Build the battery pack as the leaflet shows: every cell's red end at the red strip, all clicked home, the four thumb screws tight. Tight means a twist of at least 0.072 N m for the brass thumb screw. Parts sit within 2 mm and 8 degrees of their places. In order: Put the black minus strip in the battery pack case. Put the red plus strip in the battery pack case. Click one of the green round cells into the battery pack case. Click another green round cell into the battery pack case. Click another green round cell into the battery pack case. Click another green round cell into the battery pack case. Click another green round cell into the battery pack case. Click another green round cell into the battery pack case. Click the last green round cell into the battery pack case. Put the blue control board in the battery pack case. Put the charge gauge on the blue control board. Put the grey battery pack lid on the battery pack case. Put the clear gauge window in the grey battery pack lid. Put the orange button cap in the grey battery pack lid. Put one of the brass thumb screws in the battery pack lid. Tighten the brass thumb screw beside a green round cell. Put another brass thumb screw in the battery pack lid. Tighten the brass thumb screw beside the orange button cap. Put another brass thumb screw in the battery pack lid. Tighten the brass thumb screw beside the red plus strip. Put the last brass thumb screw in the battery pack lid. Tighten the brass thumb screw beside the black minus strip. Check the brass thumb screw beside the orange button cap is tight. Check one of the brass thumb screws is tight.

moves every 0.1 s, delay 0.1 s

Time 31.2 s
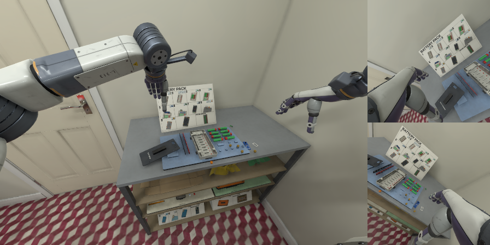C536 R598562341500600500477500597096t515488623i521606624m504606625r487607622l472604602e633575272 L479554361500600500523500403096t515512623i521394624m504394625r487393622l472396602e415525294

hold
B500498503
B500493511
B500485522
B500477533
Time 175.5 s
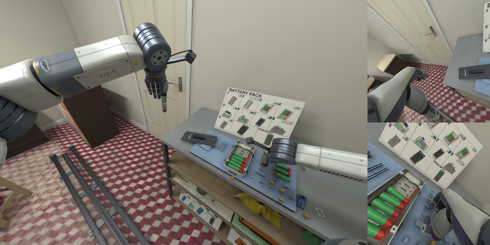C536 R592626341498600499561502580009t518529607i517564608m506543574r490540566l479539559e636554266 L479554361500600500523500403096t515512623i521394624m504394625r487393622l472396602e415525294

R479499516495500503500
R473500520494500504500
R468500524493500505500
R465501527492500506500
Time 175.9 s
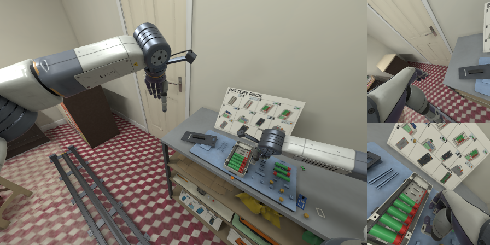C536 R582625348493599491560512579009t518529607i517564608m506543574r490540566l479539559e632565277 L479554361500600500523500403096t515512623i521394624m504394625r487393622l472396602e415525294

R465502527492500506500
R470505522493500505500
R478506516495500504500e484514523
R488509508
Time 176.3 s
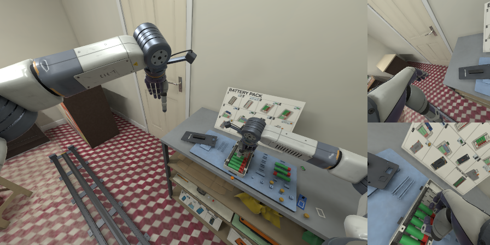C536 R570627357486597481559523577009t518529607i517564608m506543574r490540566l479539559e624575290 L479554361500600500523500403096t515512623i521394624m504394625r487393622l472396602e415525293

R496511503
R500510500
R500507500
R500505500
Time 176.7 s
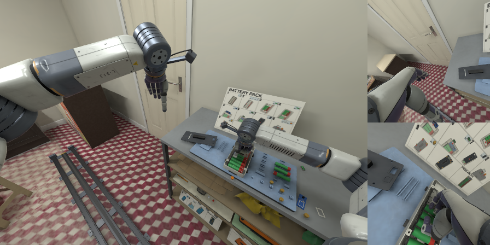C536 R569630358485597481559524577009t518529607i517564608m506543574r490540566l479539559e623576291 L479554361500600500523500403096t515512623i521394624m504394625r487393622l472396602e415525294

R500505500
R500504500
R500504499
R500504499
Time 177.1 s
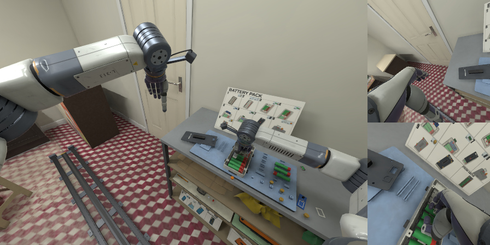C536 R569631358485597481559524577009t518529607i518564607m506543574r490540566l479539559e623576291 L479554361500600500523500403096t515512623i521394624m504394625r487393622l472396602e415525294

R500504498
R499504498
R499504498
R499504498
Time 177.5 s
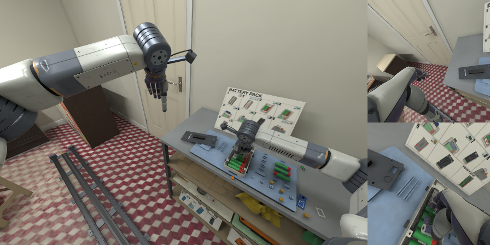C536 R569631358486597482559523577009t518529607i518564607m506543574r490540566l479539559e623576291 L479554361500600500523500403096t515512623i521394624m504394625r487393622l472396602e415525294

R499505498
hold
R499506498i500501502
R499506498
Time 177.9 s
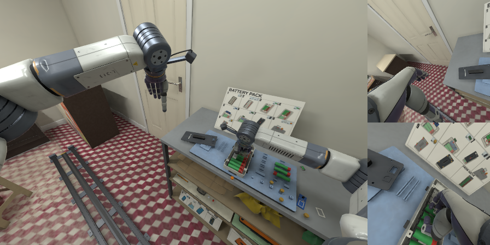C536 R569632358486597482559523577008t518529607i518563606m506543574r490540566l479539559e623576291 L479554361500600500523500403096t515512623i521394624m504394625r487393622l472396602e415525294

R499507498
Ri499502503
hold
Ri499504504
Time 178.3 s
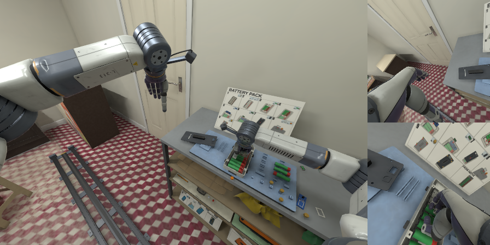C536 R569632358486597482559523577008t518530607i518562606m506543574r490540566l479539559e623576291 L479554361500600500523500403096t515512623i521394624m504394625r487393622l472396602e415525294

Ri499504504
hold
Ri499505505
hold
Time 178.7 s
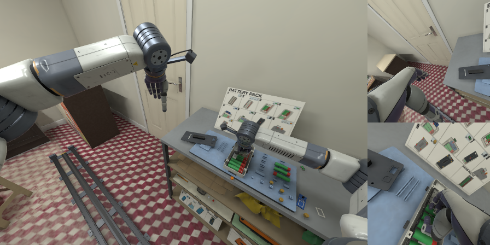C536 R569632358486597482559523577008t518530607i518562607m506543574r490540566l479539559e624576291 L479554361500600500523500403096t515512623i521394624m504394625r487393622l472396602e416525294

Ri498506505
hold
hold
R499506498
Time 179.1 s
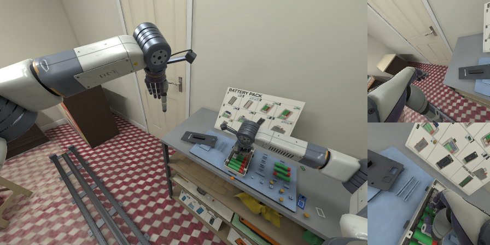C536 R569632358486597482559523577008t518530607i518563607m506543574r490540566l479539559e624576291 L479554361500600500523500403096t515512623i521394624m504394625r487393622l472396602e416525294

R500503498i498507505
R500499498
R499496497
R496496493
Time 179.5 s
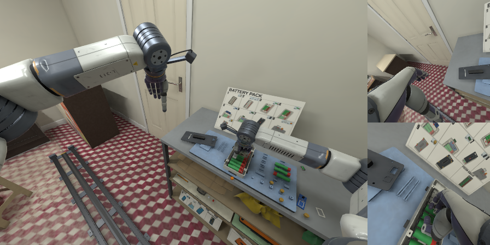C536 R568630357486597481559524577010t518530607i517567611m506543574r490540566l479539559e624576291 L479554361500600500523500403096t515512623i521394624m504394625r487393622l472396602e416525294

R493497490i499503501
R491499488i500500499
R492501490i501498498
R495503494i501496497
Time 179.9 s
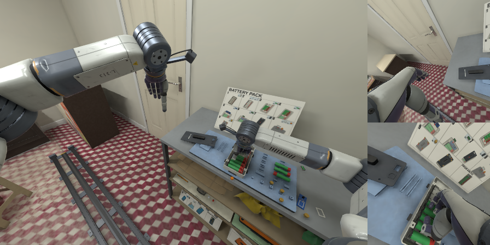C536 R566630353485597481559524577011t518529607i517568611m506543574r490540566l479539559e624576290 L479554361500600500523500403096t515512623i521394624m504394625r487393622l472396602e415525294

R498505498i501496497
R500505500
R501504500
R500504500
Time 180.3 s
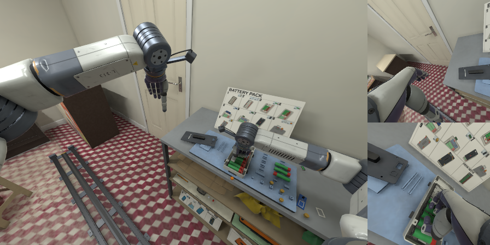C536 R565631352485597481559524577009t518530607i518564607m506543574r490540566l479539559e623576290 L479554361500600500523500403096t515512623i521394624m504394625r487393622l472396602e415525294

hold
R500504500
hold
R500504500
R501504500i499501502
R501505501
Ri499502503
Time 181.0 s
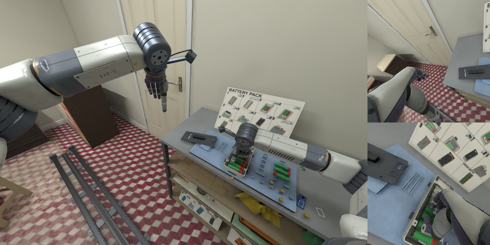C536 R566631353486597482559523577008t518530607i518562606m506543574r490540566l479539559e624576290 L479554361500600500523500403096t515512623i521394624m504394625r487393622l472396602e415525294

R500506500i499503503
R500507500i499504503
Ri499505503
R500508499
Ri499506504
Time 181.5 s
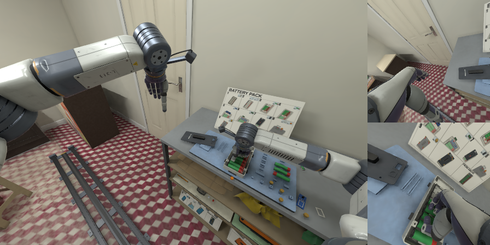C536 R566632354486597482559523577007t518530607i518561607m506543574r490540566l479539559e624577291 L479554361500600500523500403096t515512623i521394624m504394625r487393622l472396602e416525294

hold
Ri499507504
Ri498507504
Ri498508504
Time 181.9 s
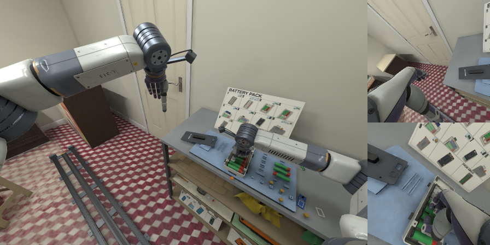C536 R566632354486597483559522578008t518530607i518562607m506543574r490540566l479539559e624577291 L479554361500600500523500403096t515512623i521394624m504394625r487393622l472396602e416525294

hold
Ri498508504
hold
Ri498508504
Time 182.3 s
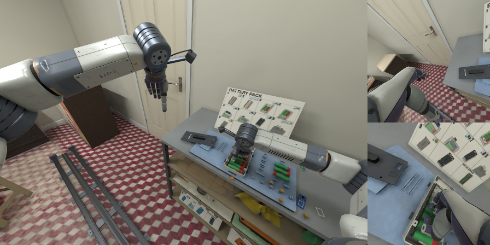C536 R566631354486598483559522578008t518530607i518563608m506543574r490540566l479539559e624577291 L479554362500600500523500403096t515512623i521394624m504394625r487393622l472396602e416525294

R501506500
R501505500
R501502500
R501499500
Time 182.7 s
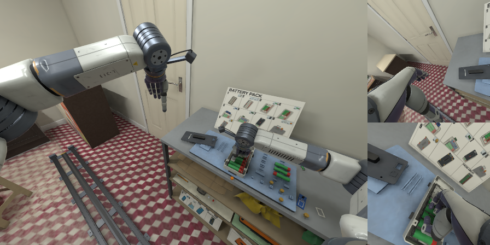C536 R566631353486597482559523578009t518530607i517564608m506543574r490540566l479539559e624577291 L479554361500600500523500403096t515512623i521394624m504394625r487393622l472396602e416525294

R501493500
R502486499i499505502
R507484496501500499500i500500499
R514488492503500498500i501495497
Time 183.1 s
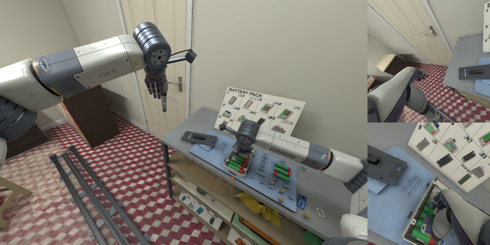C536 R566627352486597482559523577012t518529607i516570611m506543574r490540566l479539559e624575290 L479554361500600500523500403096t515512623i521394624m504394625r487393622l472396602e415525293

R524495485505500496500i501494497
R532499480506500495500
R539502477508500494500
R541502475509500493500
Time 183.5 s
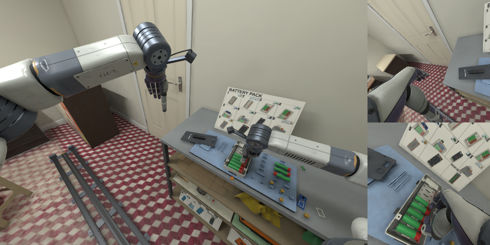C536 R578626346492599490560513579009t518529607i517565608m506543574r490540566l479539559e632566278 L479554361500600500523500403096t515512623i521394624m504394625r487393622l472396602e415525294

R537502477508500494500
R528501482506499495500
R519502489504500497500
R512501493502500498500
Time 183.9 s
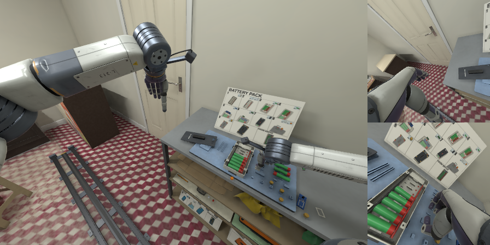C536 R591627339499600499560501580009t518529607i517565608m506543574r490540566l479539559e636554267 L479554361500600500523500403096t515512623i521394624m504394625r487393622l472396602e415525294

R507501497501500499500
R504500498
hold
hold
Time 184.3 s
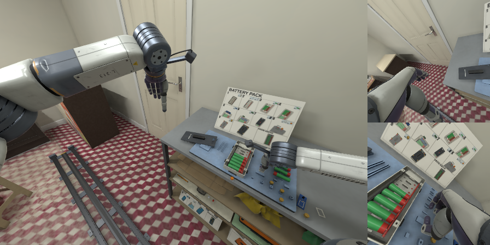C536 R592627338500600500560500580009t518529607i517565608m506543574r490540566l479539559e637552265 L479554361500600500523500403096t515512623i521394624m504394625r487393622l472396602e415525294

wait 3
R499499501
R498498501
R494497504499500501500
R489497506497500503500
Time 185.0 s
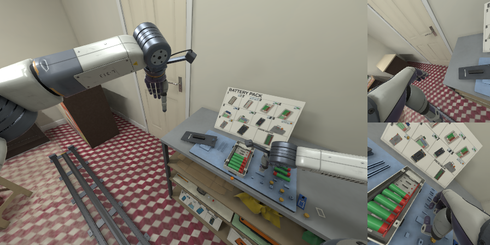C536 R591626338500600499560501580009t518529607i517565608m506543574r490540566l479539559e636553265 L479554361500600500523500403096t515512623i521394624m504394625r487393622l472396602e415525294

R482497510495500504500
R476498513493500505500
R469500517492500506500
R465501519491500507500
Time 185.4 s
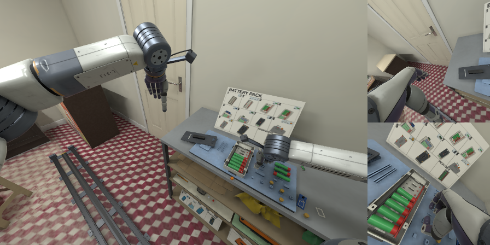C536 R582625343493599491560511579009t518529607i517565608m506543574r490540566l479539559e634562274 L479554361500600500523500403096t515512623i521394624m504394625r487393622l472396602e415525294

R467503517491500506500
R473505514493500505500e485520527
R484510508496500503500
R493512504498500502500
